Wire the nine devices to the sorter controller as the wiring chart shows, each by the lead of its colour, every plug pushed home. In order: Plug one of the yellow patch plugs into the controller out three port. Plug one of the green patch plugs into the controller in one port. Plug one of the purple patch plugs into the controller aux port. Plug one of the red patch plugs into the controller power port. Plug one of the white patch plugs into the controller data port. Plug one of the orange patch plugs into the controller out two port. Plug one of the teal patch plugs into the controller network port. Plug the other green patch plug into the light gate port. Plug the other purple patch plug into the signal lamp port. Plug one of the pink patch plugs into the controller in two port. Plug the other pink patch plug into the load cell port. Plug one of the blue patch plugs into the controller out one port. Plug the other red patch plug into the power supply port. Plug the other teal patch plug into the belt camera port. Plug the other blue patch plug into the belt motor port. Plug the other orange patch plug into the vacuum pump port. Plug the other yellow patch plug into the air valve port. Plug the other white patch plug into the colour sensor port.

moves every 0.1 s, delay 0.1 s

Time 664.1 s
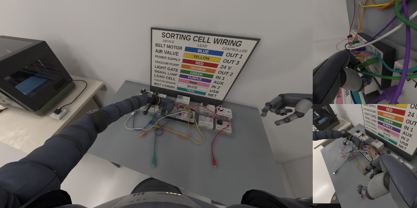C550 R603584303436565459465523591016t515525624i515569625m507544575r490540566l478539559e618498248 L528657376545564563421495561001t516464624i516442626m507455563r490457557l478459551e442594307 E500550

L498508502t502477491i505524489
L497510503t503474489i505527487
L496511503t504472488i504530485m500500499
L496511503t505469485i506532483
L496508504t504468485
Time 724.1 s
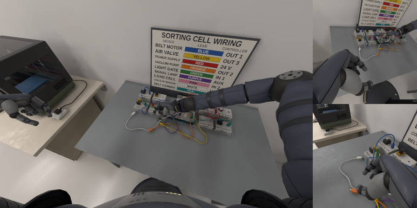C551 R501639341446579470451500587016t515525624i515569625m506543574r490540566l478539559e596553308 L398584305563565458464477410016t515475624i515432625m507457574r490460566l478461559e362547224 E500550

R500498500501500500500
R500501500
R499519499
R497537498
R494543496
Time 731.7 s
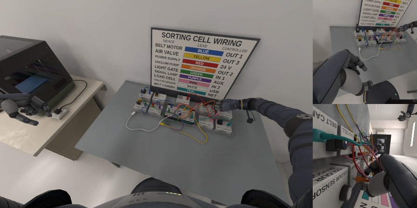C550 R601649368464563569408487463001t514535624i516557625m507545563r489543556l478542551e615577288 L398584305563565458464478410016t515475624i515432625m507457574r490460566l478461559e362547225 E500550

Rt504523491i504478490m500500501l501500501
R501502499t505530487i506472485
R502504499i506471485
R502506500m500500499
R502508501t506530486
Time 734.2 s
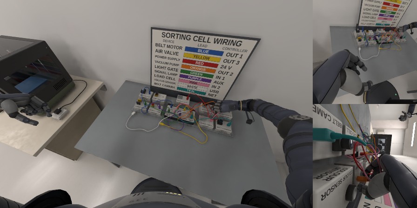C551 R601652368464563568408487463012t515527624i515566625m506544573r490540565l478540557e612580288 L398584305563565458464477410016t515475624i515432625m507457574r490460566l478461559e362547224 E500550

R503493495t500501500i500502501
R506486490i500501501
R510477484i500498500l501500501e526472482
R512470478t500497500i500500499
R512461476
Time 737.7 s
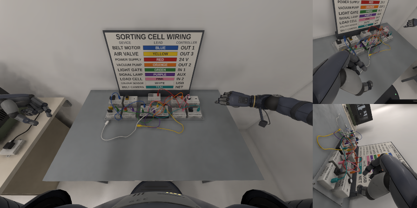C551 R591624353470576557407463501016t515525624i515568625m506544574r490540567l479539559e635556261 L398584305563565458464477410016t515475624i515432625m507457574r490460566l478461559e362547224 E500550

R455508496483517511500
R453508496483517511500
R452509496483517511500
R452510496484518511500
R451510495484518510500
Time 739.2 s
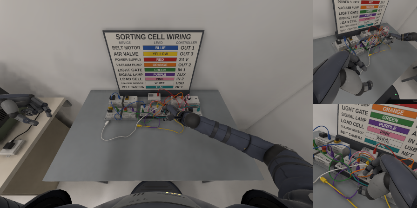C551 R507645345448585510491483598016t515525624i515568625m506544574r490540567l479539559e604606274 L398584305563565458464477410016t515475624i515432625m507457574r490460566l478461559e362547224 E500550

R449524495490511506500e447529499
R456525496495507503500e454521498
R467524497498503502500
R478522498
R490513500
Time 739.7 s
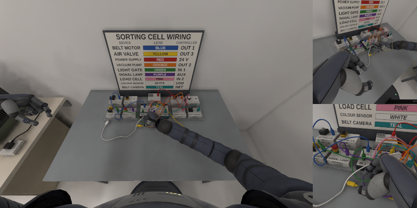C551 R481658343440580505509500600016t515525624i515568625m506544574r490540567l479539559e578620274 L398584305563565458464477410016t515475624i515432625m507457574r490460566l478461559e362547224 E500550

hold
hold
hold
hold
hold
R495509500500500501500
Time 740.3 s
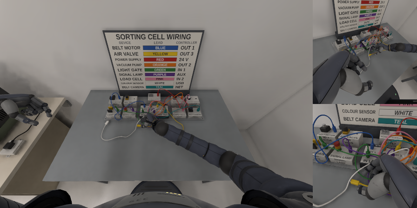C551 R479662343440580505509500600016t515525624i515568625m506544574r490540567l479539559e575622274 L398584305563565458464477410016t515475624i515432625m507457574r490460566l478461559e362547224 E500550

R490518501500499502500
R489518501
R491513501
R495509500
R497506499
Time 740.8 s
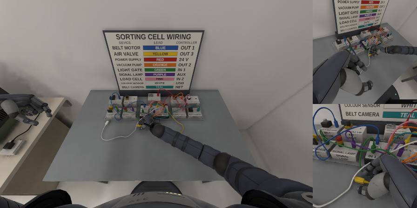C551 R474669343439579505508500600016t515525624i515568625m506544574r490540567l479539559e570623273 L398584305563565458464477410016t515475624i515432625m507457574r490460566l478461559e362547224 E500550

hold
Rr500500499
hold
Rt500505500i500496500
hold
Ri500496500
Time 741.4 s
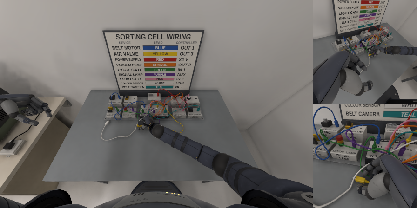C551 R473670343439579506508499600013t515527624i515567625m506544574r490540566l479539559e569624272 L398584305563565458464477410016t515475624i515432625m507457574r490460566l478461559e362547224 E500550

Rt500504500i500495500
Rt500504500i500494500
Ri500494500
Rt500504500i501492499
Rt500504500i500497499
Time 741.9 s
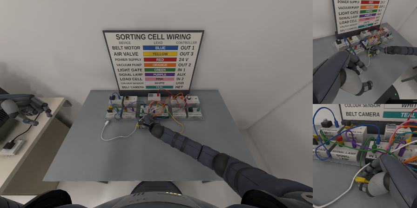C551 R473669344439579506508499600006t515533624i515565626m506544574r490540566l479539559e568624272 L398584305563565458464477410016t515475624i515432625m507457574r490460566l478461559e362547224 E500550

Rt500504500
Rt500504500
Rt500504500
Rt500500499i500498500
Rt500506498i501491498m500500499l500500499
Rt501512496i502485496m500500497r500500497l500500497
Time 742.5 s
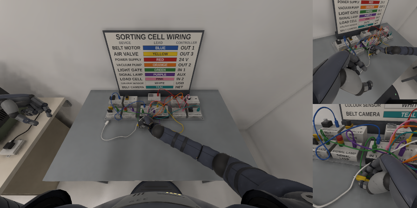C550 R473669343439579506508499600001t515538625i515564626m506544575r490540566l479539559e568624272 L398584305563565458464478410016t515475624i515432625m507457574r490460566l478461559e362547224 E500550

Rt502516495i503482494
Rm500500497r500500497
Rm500500497r500500497l501501498
Ri502483494m500500497l501501498
Rm500500497r500500497l501501498
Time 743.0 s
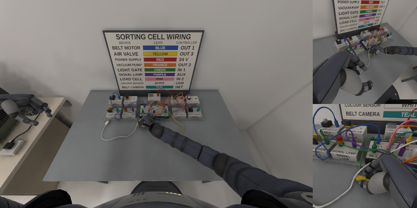C551 R473670344439579506508499600000t515539624i516562626m506544571r490540562l479540556e568624272 L398584305563565458464477410016t515475624i515432625m507457574r490460566l478461559e362547224 E500550

Rm500500497r500500497l500500498
hold
R502502498m500500497r500501497l500500498
R505499496
R509497495m500500497l500501498
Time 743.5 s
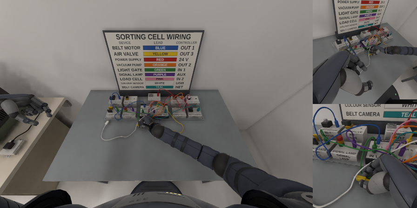C551 R473669343438579505508500600000t515539624i515562626m506544567r490540559l479540553e569624272 L398584305563565458464477410016t515475624i515432625m507457574r490460566l478461559e362547224 E500550

R512494494500500500500e515498498
R512491493m500501498r500501499e515498498
R509489495e512498499
R505490497e508498500
Rr499502499e503499501
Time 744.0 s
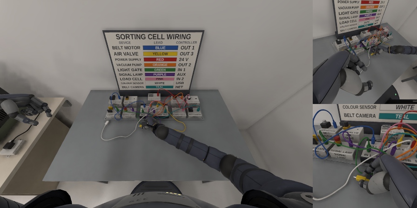C551 R479666340439579505508500600000t515539624i515562626m506545563r490541557l478541551e575623271 L398584305563565458464477410016t515475624i515432625m507457574r490460566l478461559e362547224 E500550

hold
hold
hold
R500490500
R500479502
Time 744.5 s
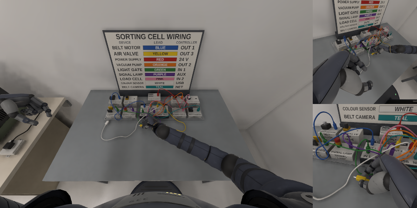C551 R479664340439579505508500600000t515539624i515562626m506545563r489543556l478542551e576623271 L398584305563565458464477410016t515475624i515432625m507457574r490460566l478461559e362547224 E500550

R499469506501499499500
R496463509502498497500e500488520
R493461514507493492500e497482530
R491463518511488486500e494477535
R490468520513486483500e492475535
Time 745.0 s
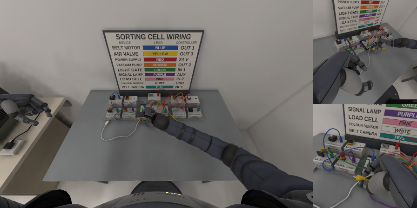C551 R477646345446584507500492600000t515539624i515562626m506545563r489543556l478542551e577618280 L398584305563565458464478410016t515475624i515432625m507457574r490460566l478461559e362547224 E500550

R490474520513486483500e491475533
R490479519513486484500e490475529
R491482519513486484500e490475526
R490485519513486484500e489475524
R490487520514487484500
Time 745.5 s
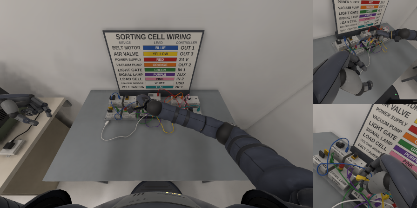C551 R473634357472594518468473591000t515539624i515562626m506545563r489543556l478542551e572604297 L398584305563565458464477410016t515475624i515432625m507457574r490460566l478461559e362547224 E500550

R490489520514487484500
R490491520513486483500
R490492521513486483500
R491494521513486484500
R490496520513486484500
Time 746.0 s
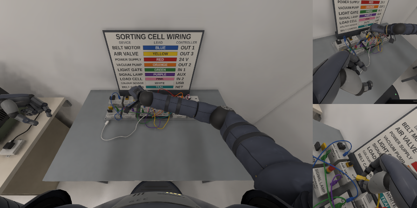C551 R468628369495592538437468570000t516539624i515562626m506545563r489543556l478542551e564591307 L398584305563565458464477410016t515475624i515432625m507457574r490460566l478461559e362547224 E500550

R490498521514487484500
R490500521514486484500e483481509
R491502520513486484500e483481508
R491504520513486484500
R492507520513486484500
